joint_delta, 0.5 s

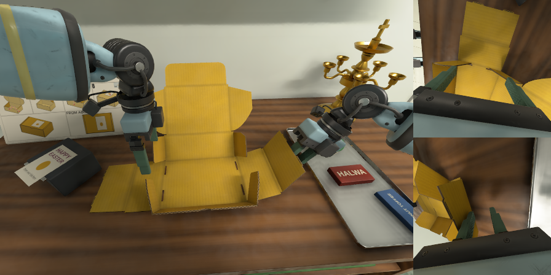R joints 106 66 -73 103 -72 75 -143, 505 -282 55, 3 50 -87, -4 -87 -50, 35. L joints 150 15 -120 83 -55 77 -38, 543 81 113, -8 1 -100, 99 -5 -8, 110. Torso joints 340. Base. Head -8 41. Camera 218 -12 428, 74 -11 -66, -14 -99 0

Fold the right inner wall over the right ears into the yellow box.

R500499500498500501499500 L496507502519509502508501 B500500500
